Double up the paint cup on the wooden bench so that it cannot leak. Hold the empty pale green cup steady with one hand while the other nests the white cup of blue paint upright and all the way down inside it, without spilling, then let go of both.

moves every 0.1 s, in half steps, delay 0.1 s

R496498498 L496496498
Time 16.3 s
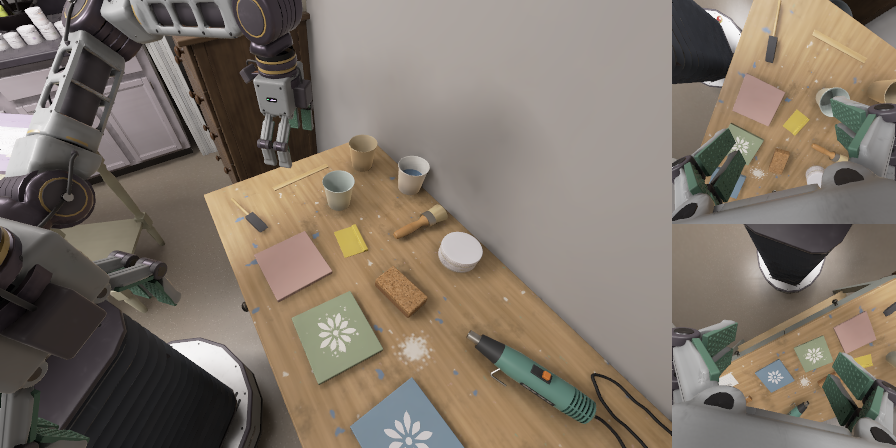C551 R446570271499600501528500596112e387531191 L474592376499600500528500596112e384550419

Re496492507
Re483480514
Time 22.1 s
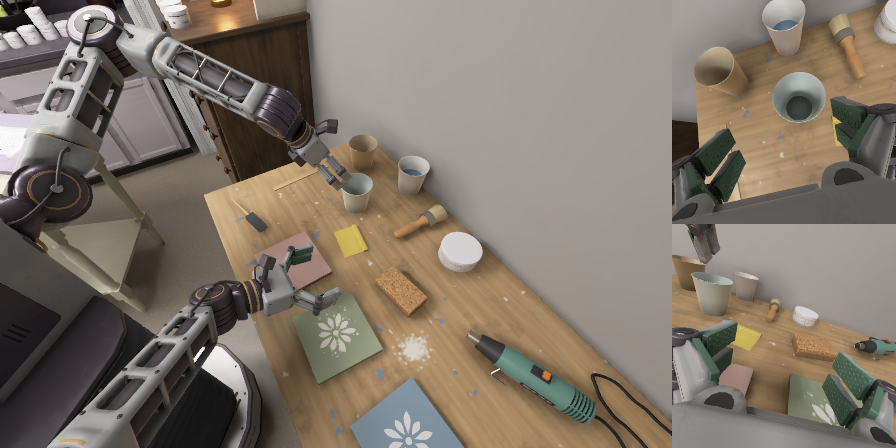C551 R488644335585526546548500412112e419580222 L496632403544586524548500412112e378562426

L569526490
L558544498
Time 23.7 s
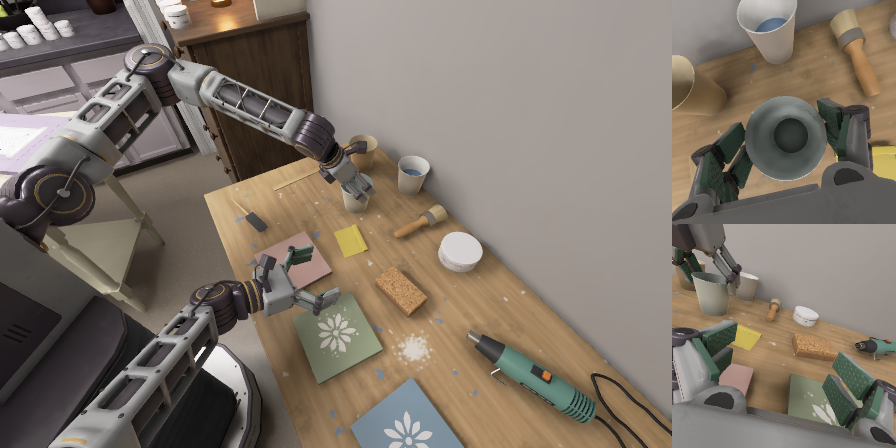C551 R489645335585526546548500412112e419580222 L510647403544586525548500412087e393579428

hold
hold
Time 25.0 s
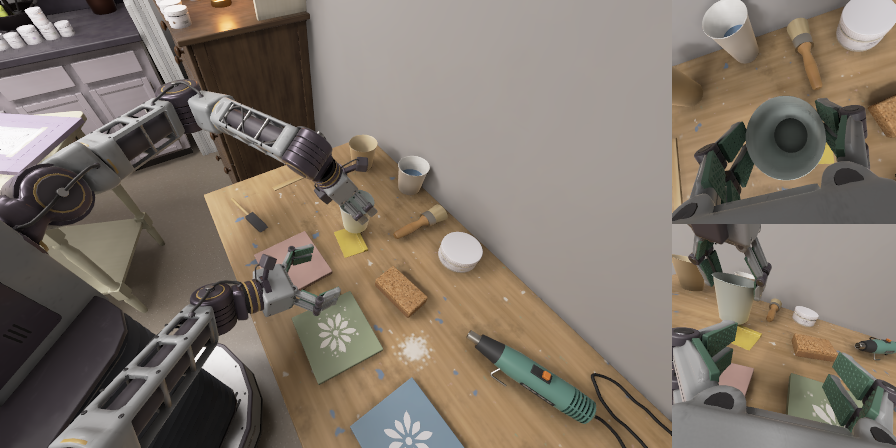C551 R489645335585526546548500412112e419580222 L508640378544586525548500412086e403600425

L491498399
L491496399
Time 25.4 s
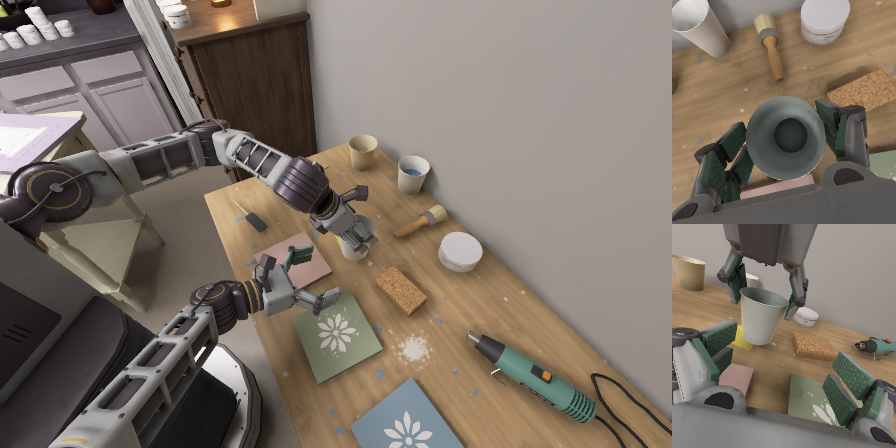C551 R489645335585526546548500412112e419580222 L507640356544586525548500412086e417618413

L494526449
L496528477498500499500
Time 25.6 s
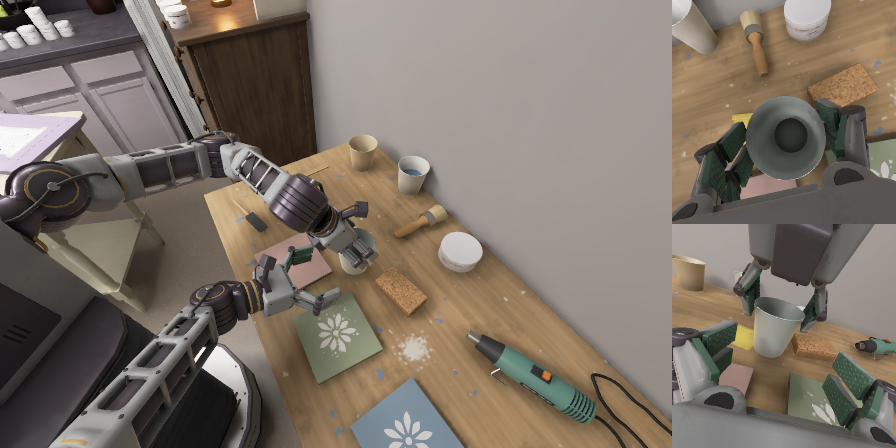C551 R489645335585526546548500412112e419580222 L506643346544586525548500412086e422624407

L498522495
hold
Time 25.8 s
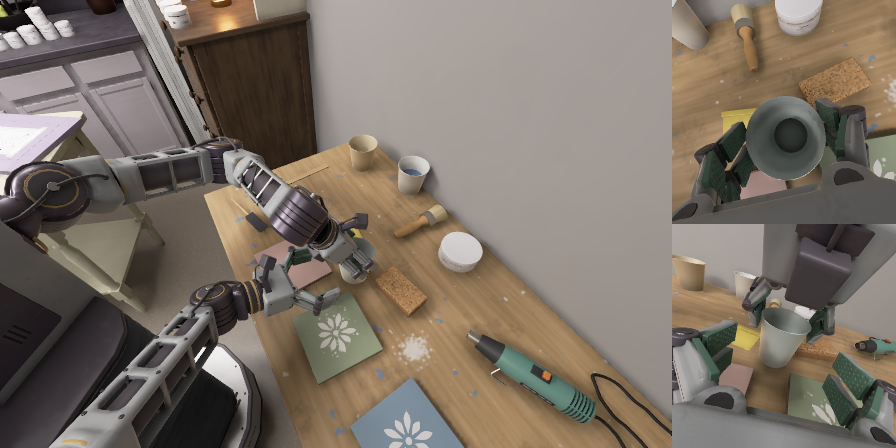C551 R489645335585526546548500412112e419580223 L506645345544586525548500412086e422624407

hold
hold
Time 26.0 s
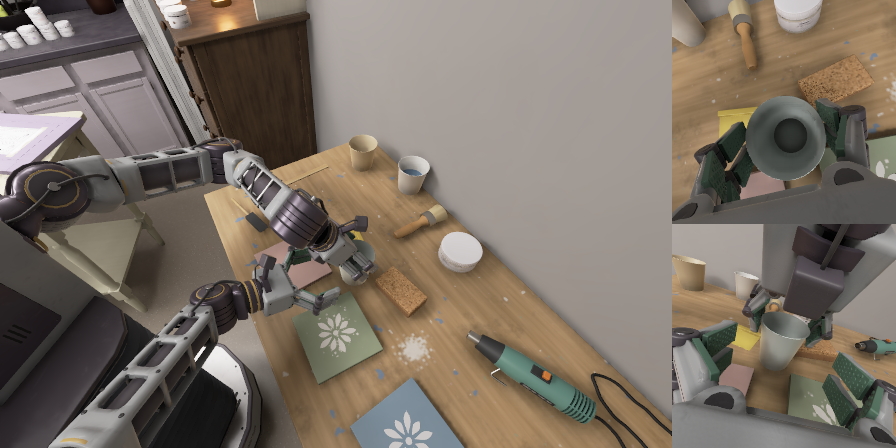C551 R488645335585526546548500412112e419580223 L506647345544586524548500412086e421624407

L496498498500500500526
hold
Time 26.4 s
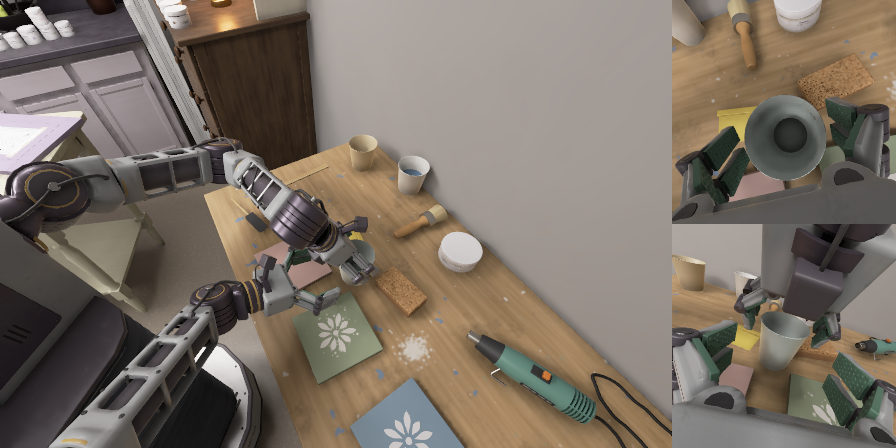C551 R489645335585526546548500412112e419580222 L506647345544586524548500412112e421625407

hold
hold
L498488499
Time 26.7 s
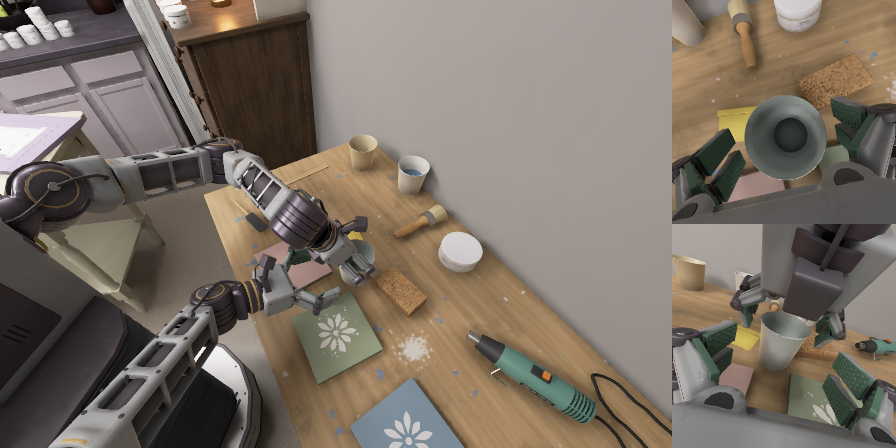C551 R489645335585526546548500412112e419580222 L506647345544586524548500412112e421625407

L498474499
L500450504
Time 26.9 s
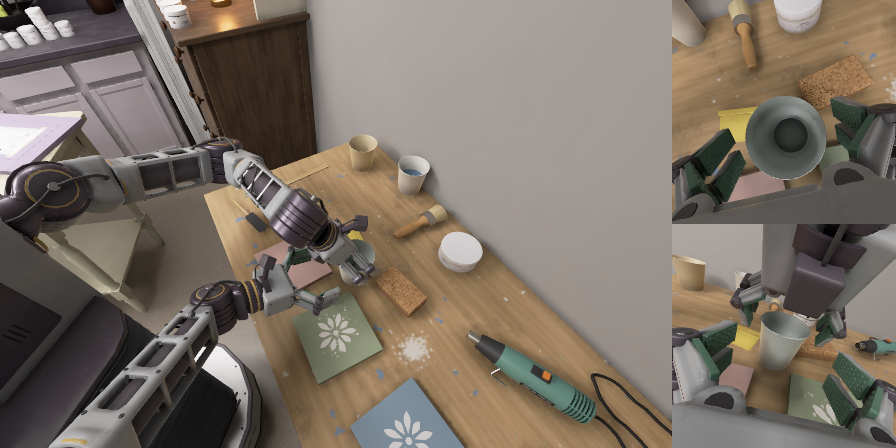C551 R489645335585526546548500412112e419580222 L506646345544586524548500412112e422624407

L503424511
L515420531
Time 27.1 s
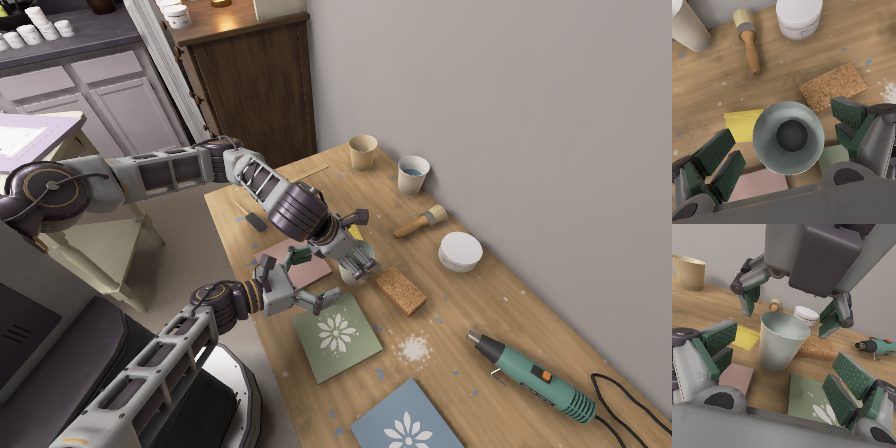C551 R489645335585526546548500412112e419580222 L507637346544586524548500412112e423622406

L531442560
L543470583
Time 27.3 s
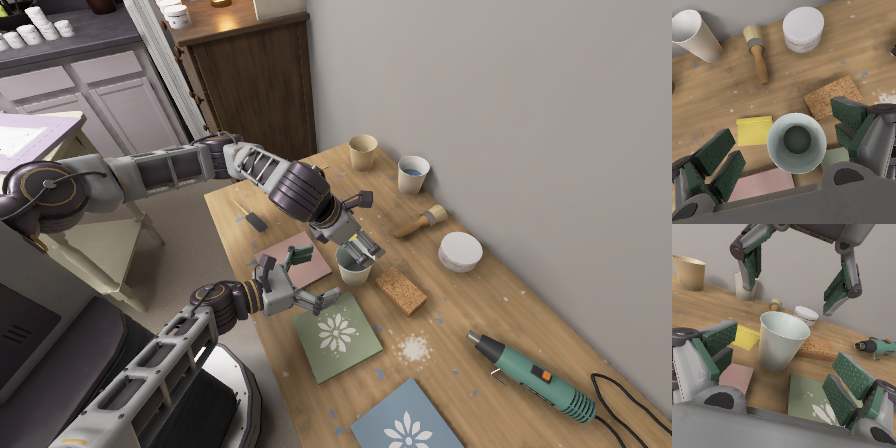C551 R488645335585526546548500412112e419580222 L510631352544586524548500412112e423619408

L548488590
L549496593
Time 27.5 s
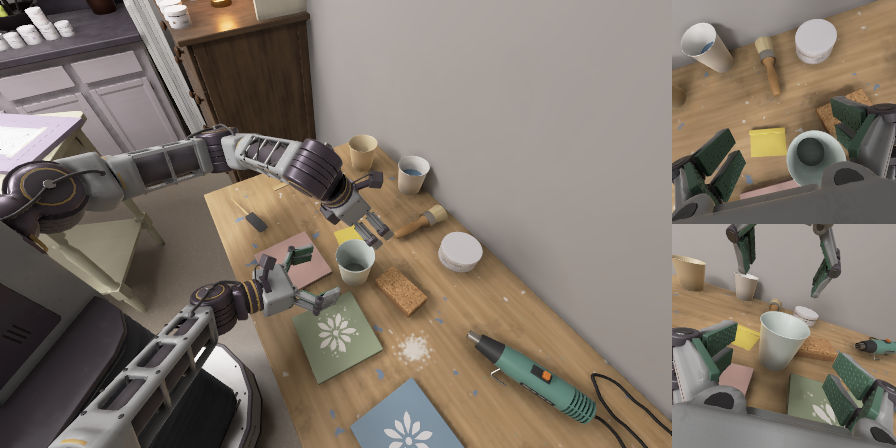C551 R489645335585526546548500412112e419580222 L515630360544587524548500412112e422618409

L548498590
L550498591
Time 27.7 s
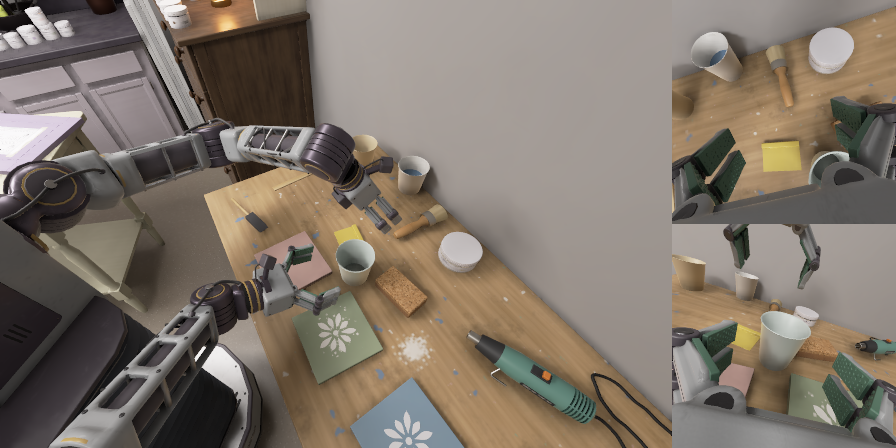C551 R489645335585526546548500412112e419580222 L520630370544587524548500412112e420615412

L548498590
L551498594
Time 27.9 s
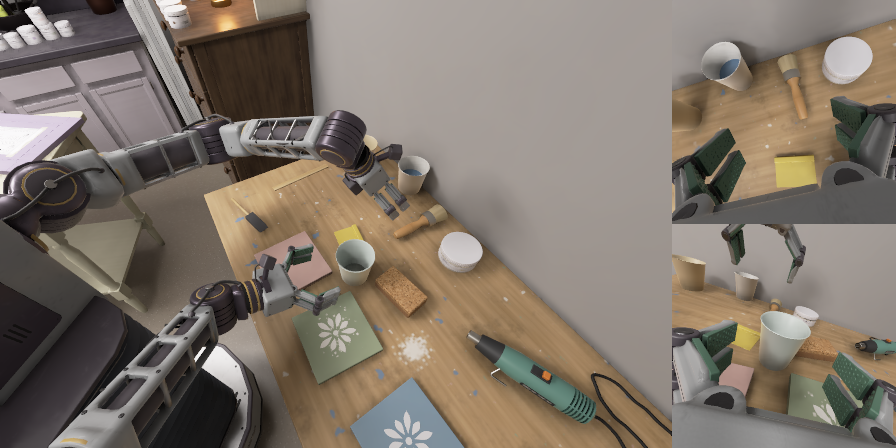C551 R489645335585526546548500412112e419580222 L526630380544587524548500412112e419614413

L550498591
L550498591
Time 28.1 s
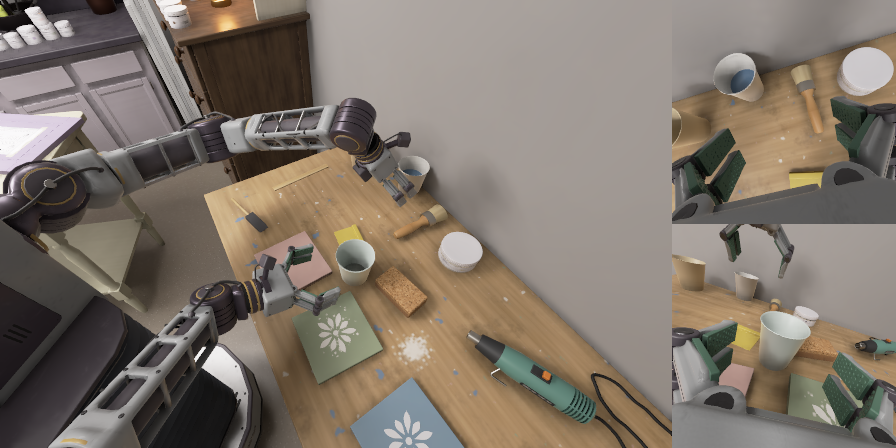C551 R489645335585526546548500412112e419580222 L532631390544587524548500412112e419613414

L548498590
L548500590
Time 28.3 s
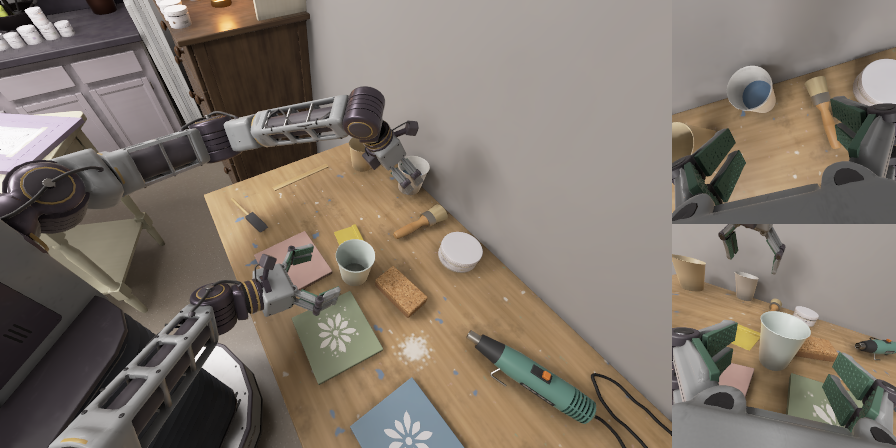C551 R489645335585526546548500412112e419580222 L537631400543587524548500412112e420612413

L548504588
L539510567
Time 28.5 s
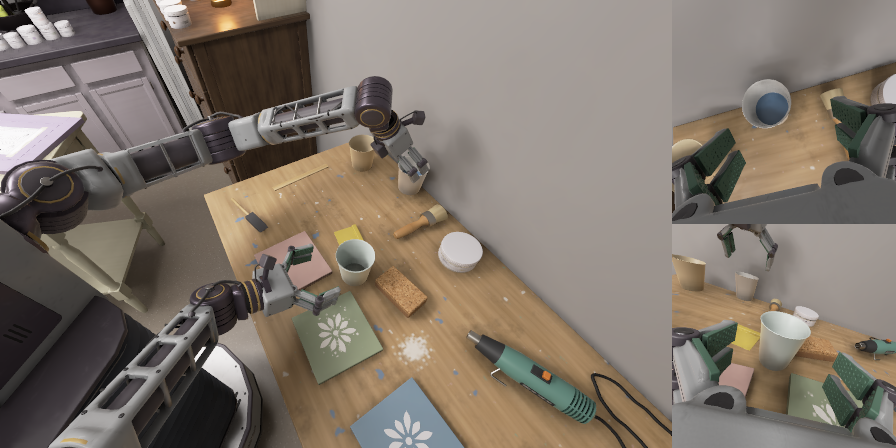C551 R489645335585526546548500412112e419580222 L543631410543587524548500412112e422612411

L522518539
L509516516
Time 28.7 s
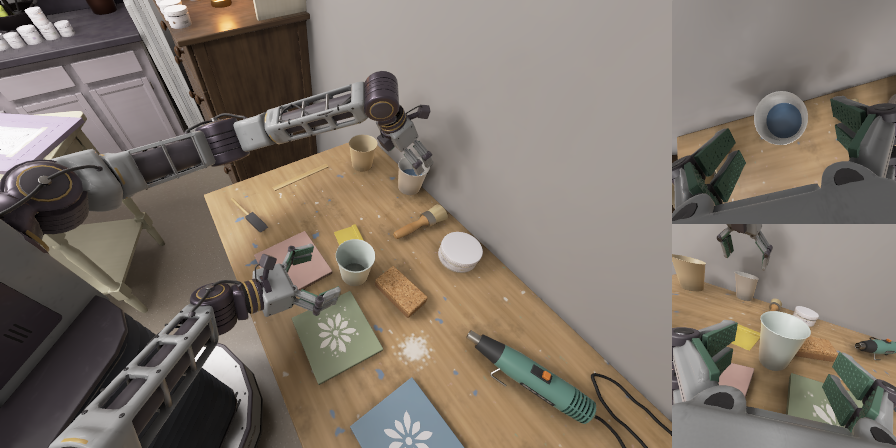C551 R489645335585526546548500412112e419580222 L547633417544587523548499412112e425612409

hold
L496498498
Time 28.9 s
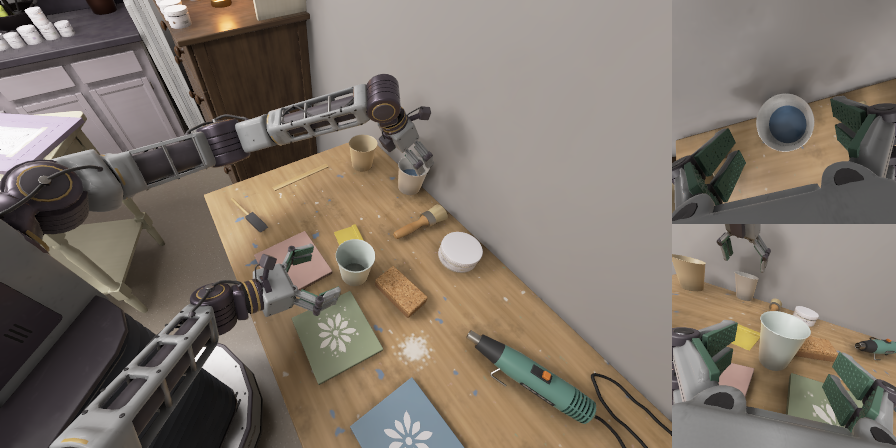C551 R489645335585526546548500412112e419580222 L548635418544587524548500412112e425612408

hold
hold
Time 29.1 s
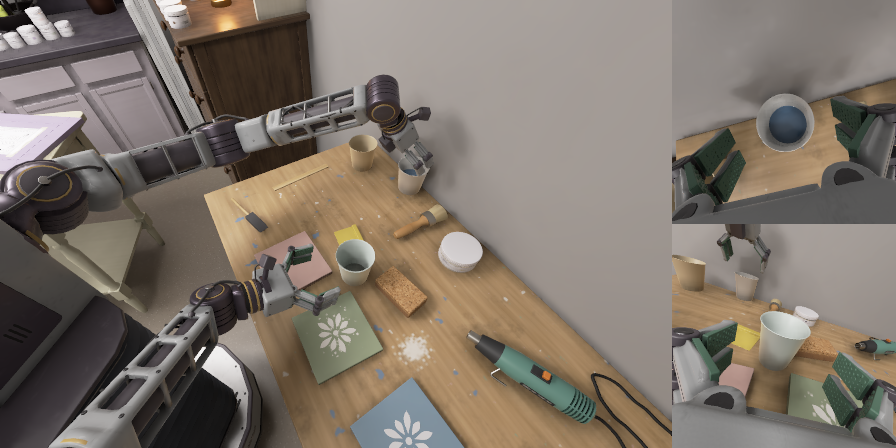C551 R488645335585526546548500412112e419580222 L548635418544586524548500412112e425612409

hold
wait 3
R509504505e504528502 L499502497
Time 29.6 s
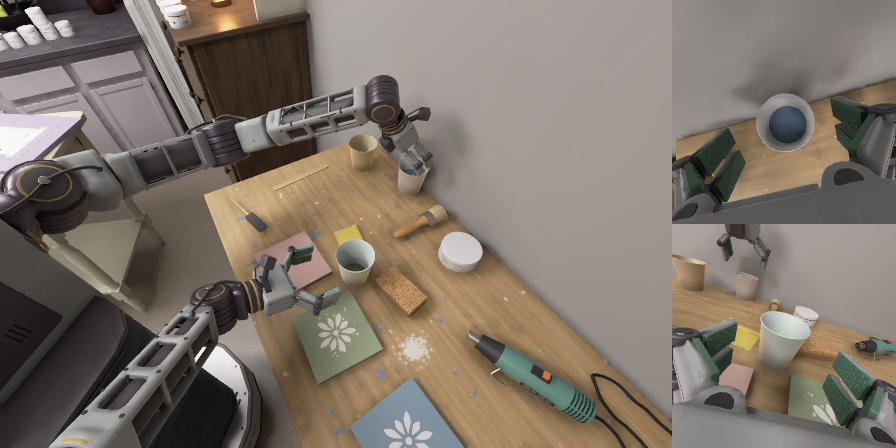C551 R489645335585526546548500412112e419580222 L548635418544586524548500412112e425612409

R521512512e505548503 L502510501
R535522519e505560516 L507524504
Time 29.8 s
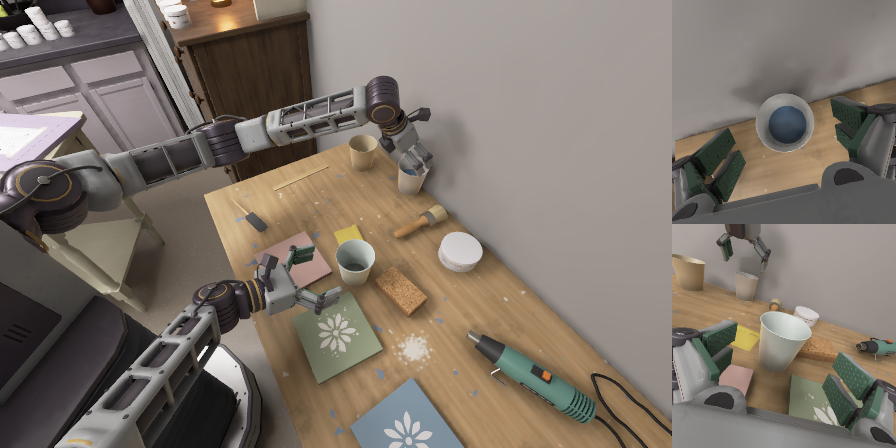C551 R490646336585526546548500412112e419582222 L548636418544586524548500412112e425613408

R545530527e502576526 L512532507e508504489
R549534531e498590529 L514536508e518512480
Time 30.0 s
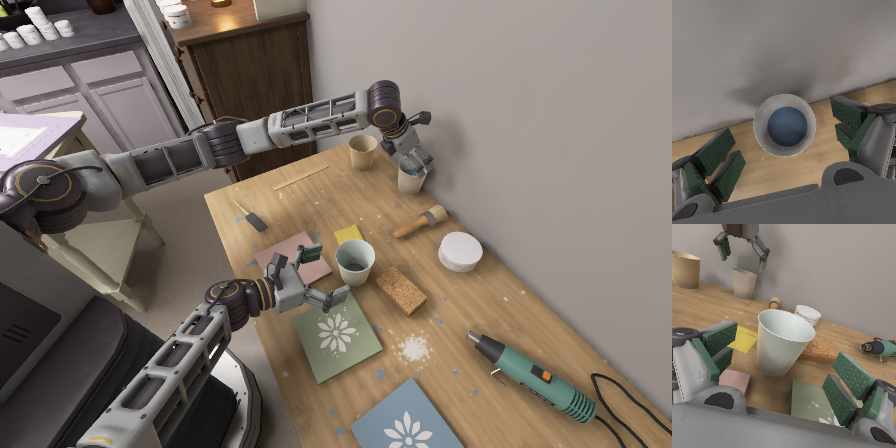C551 R495648338585526546548500412112e420588223 L549639419544587524548500412112e425613408

R550532530e494582536 L513532509
R539524524e491564534 L508526502
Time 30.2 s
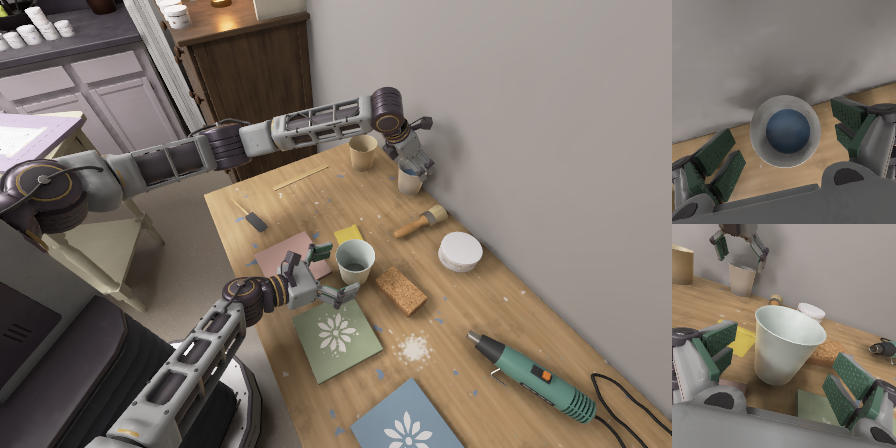C551 R501653342585526546548500412112e420597226 L551644420544587524548500412112e426614407

R526516514e491550525 L504514502
R511504506e494530515 L500500500
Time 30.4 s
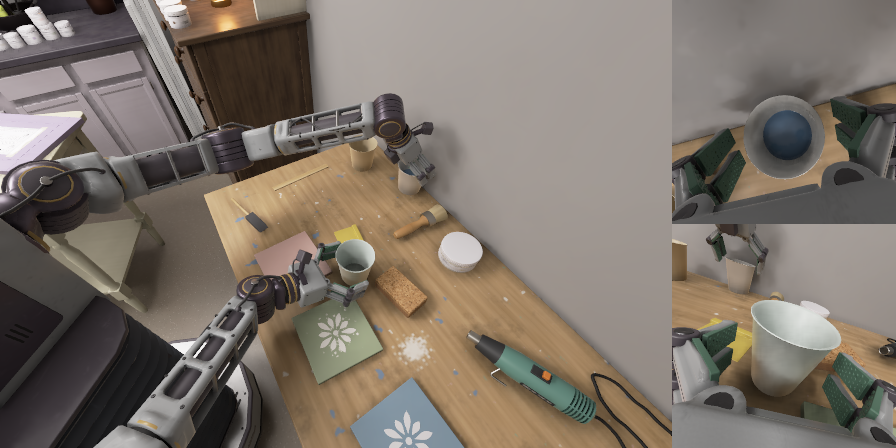C551 R506656345585526546548500412112e419605230 L553647420544586524548500412112e427615405

hold
L496494498
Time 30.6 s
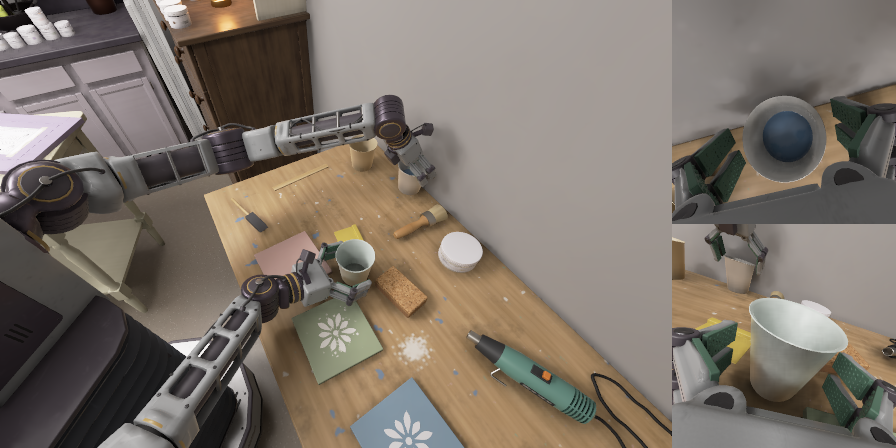C551 R506656345585526546548500412112e418607231 L553647420544586524548500412112e427616405

hold
R498496499500500500466 L496496498500500500472
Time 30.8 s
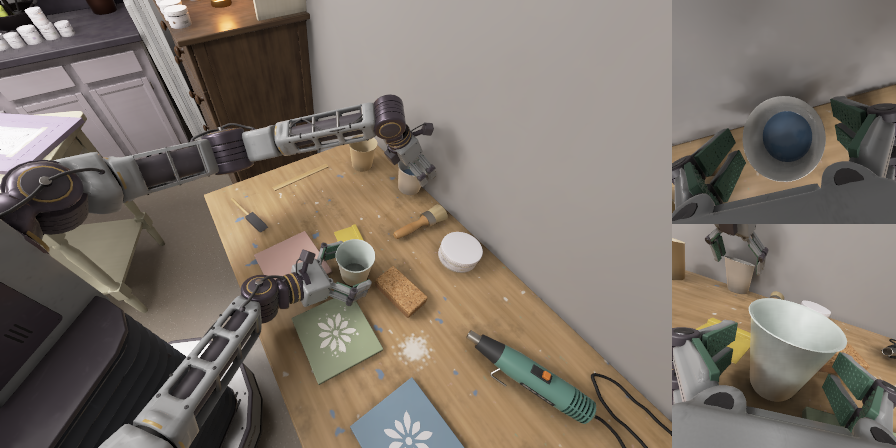C551 R506656345585526546548500412112e418607231 L552647420544586524548500412112e428616405

hold
hold
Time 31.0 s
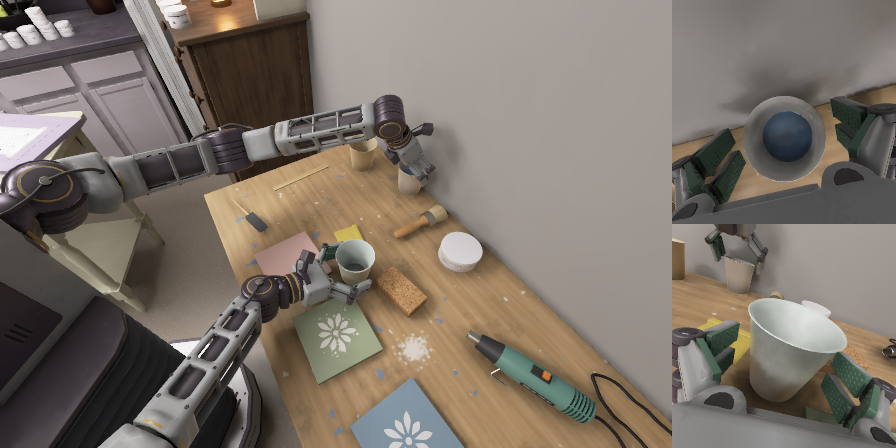C551 R506656345585526546548500412102e418607231 L552647420544586524548500412109e428616405

hold
hold
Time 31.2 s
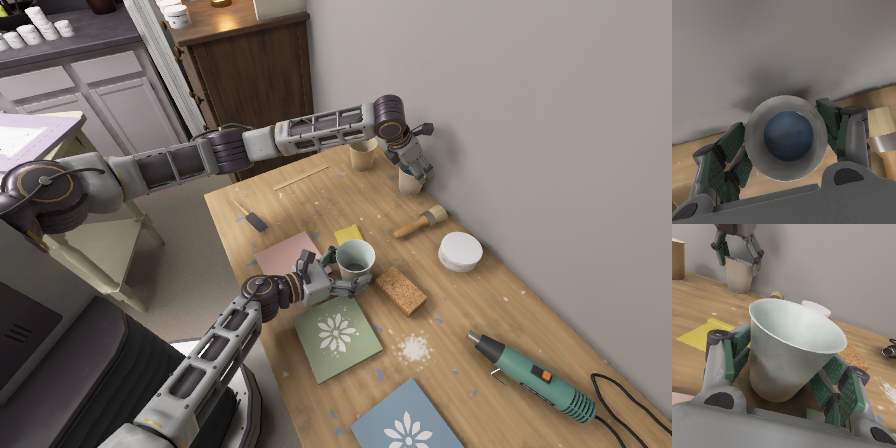C551 R506656345585526546548500412081e418607231 L553647420544587524548500412087e428616405

hold
hold
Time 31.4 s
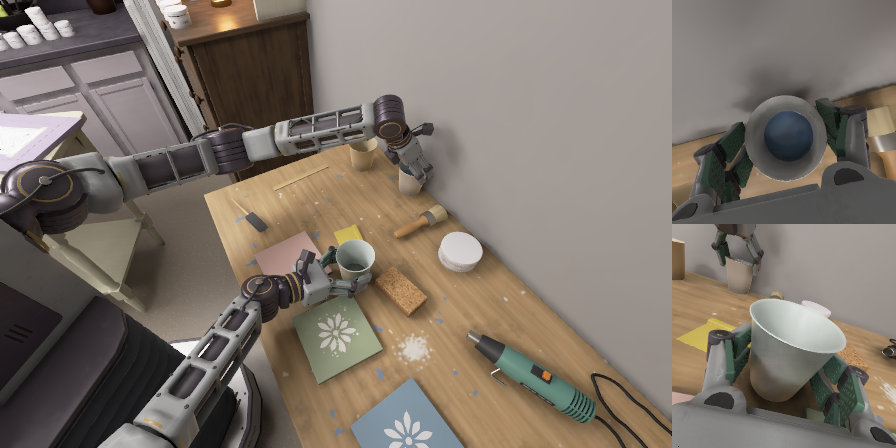C551 R506656345585526546548500412080e418607231 L552647420544586524548500412086e428616405

hold
L496494500
L494484499
L492468498
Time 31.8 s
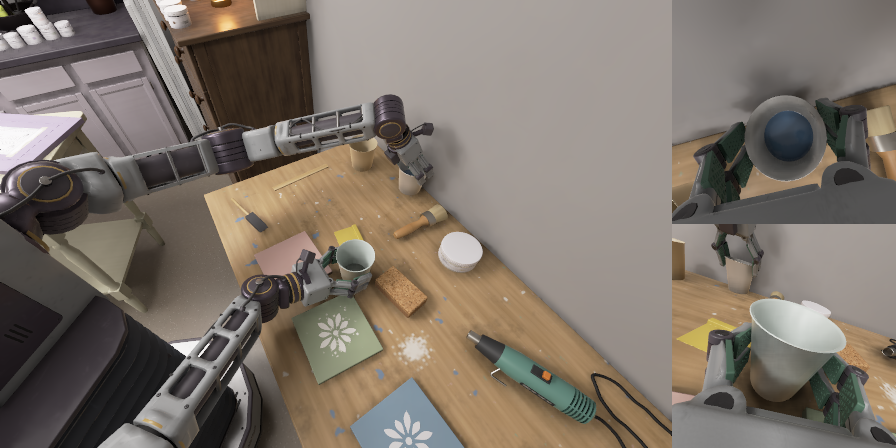C551 R506656345585526546548500412080e418607231 L552647420544587524548500412086e428616405

L488438493
L482414490
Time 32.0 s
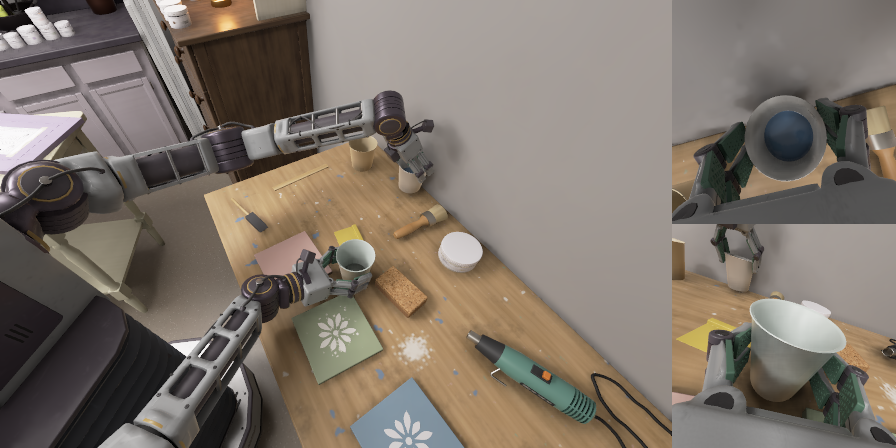C551 R506656345585526546548500412080e418607231 L552644420544587524548500412086e427615405

L476400485
L471402475500504500500
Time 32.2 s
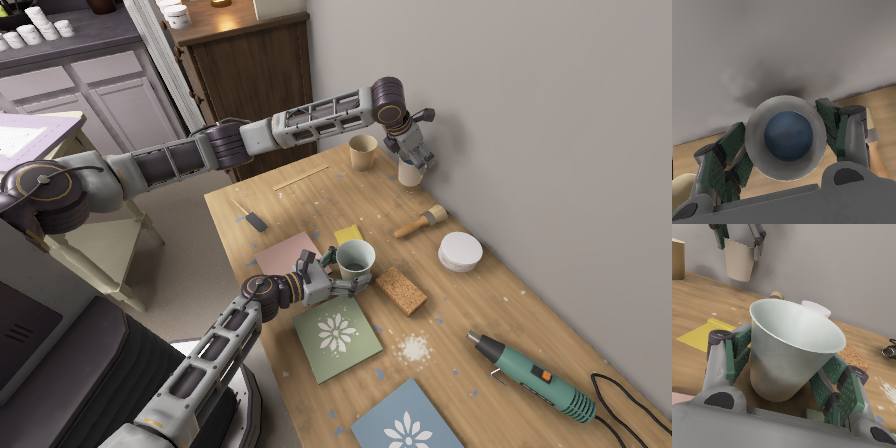C551 R506656345585526546548500412080e418607231 L550634419544586524548500412086e428613406

L462418454500510500500
L452438430500514500500
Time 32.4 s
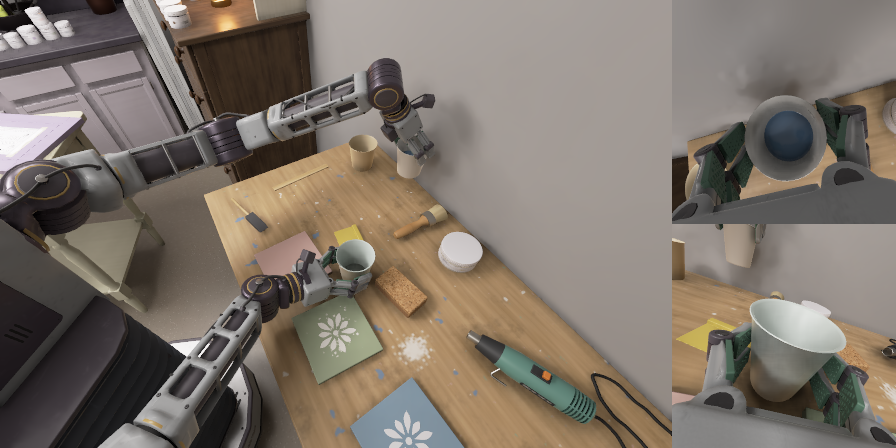C551 R506656345585526546548500412080e418607231 L547624416545586523546500411086e427610407

L444466415500520500500
L443488405500522500500
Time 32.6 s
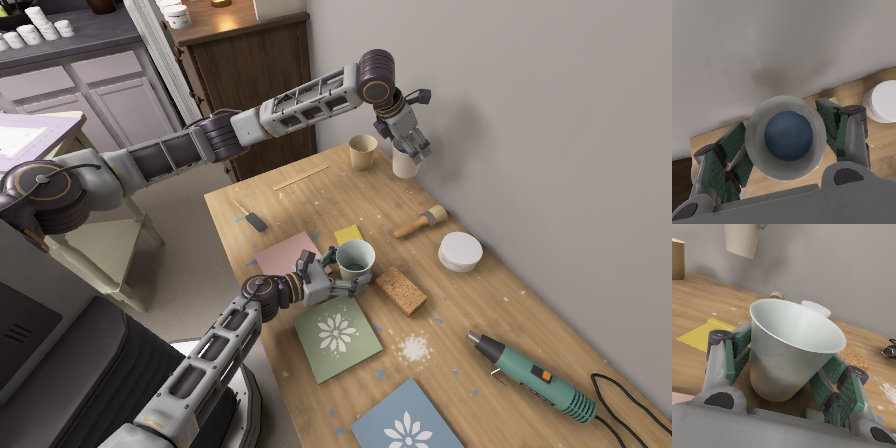C551 R506656345585526546548500412080e418607231 L542619408546586521541500409086e425609409

L441500399500524500500
L441500399500524500500
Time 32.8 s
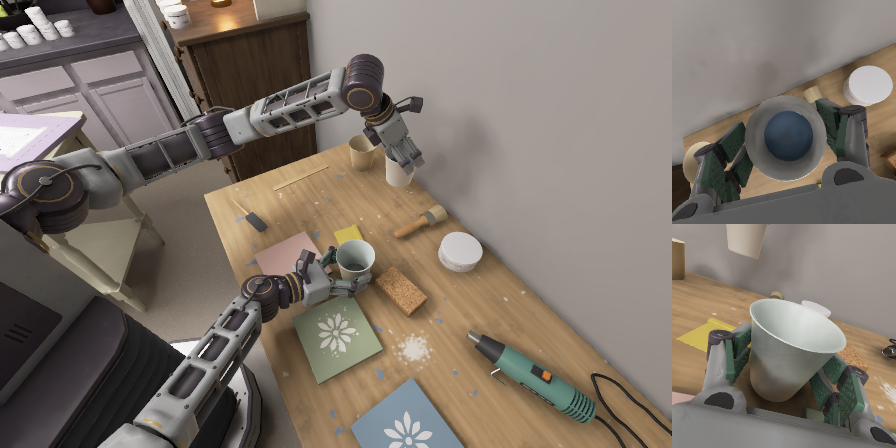C551 R506656345585526546548500412080e418607231 L535619395548586516531500405086e419609414

L443500400499524502500
L441500399499524502500
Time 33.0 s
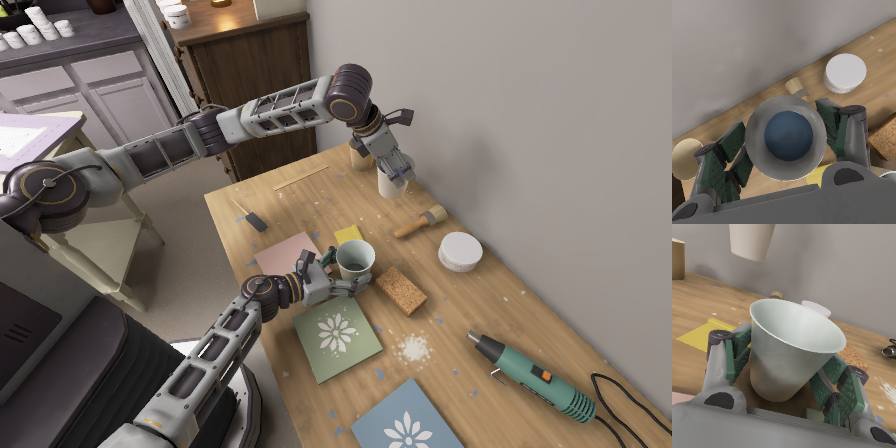C551 R506656345585526546548500412080e418607231 L530619387549586513525500403086e417609415

L441500399499526502500
L441500399500526500500e493496505
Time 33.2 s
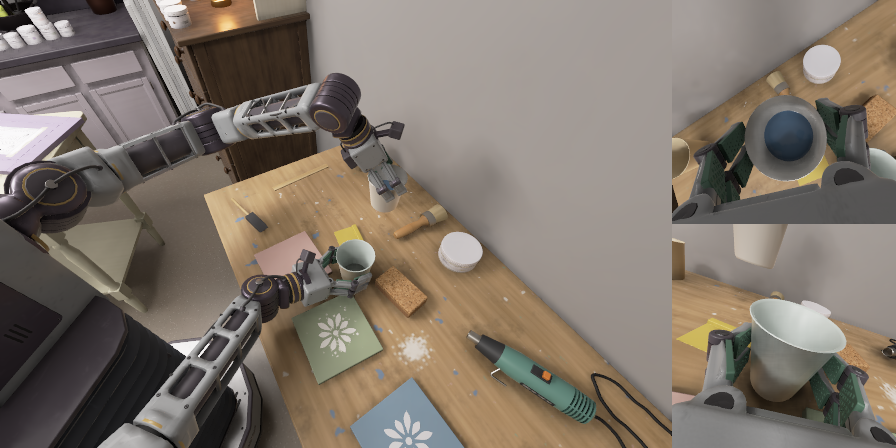C551 R506656345585526546548500412080e418607231 L524619377550586509517500401086e415609417

L442500398500524500500
L441500399499524502500
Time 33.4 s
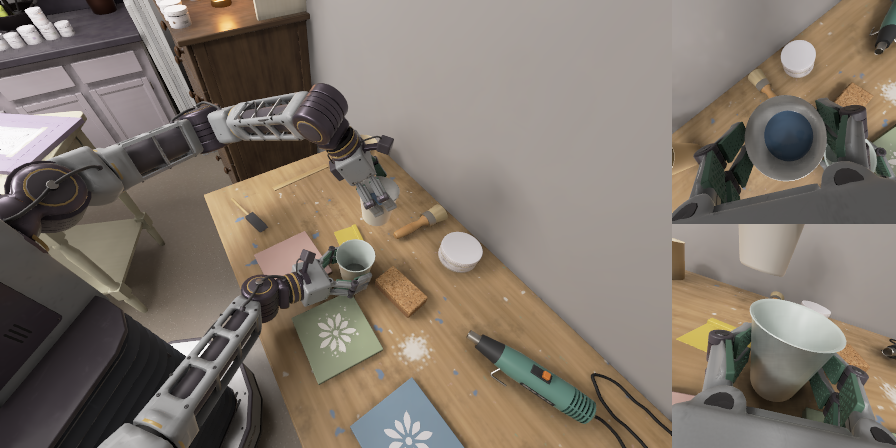C551 R506656345585526546548500412080e418607231 L517620364551586503506501400086e414608418

L445502406499522502500
L452500417500520500500
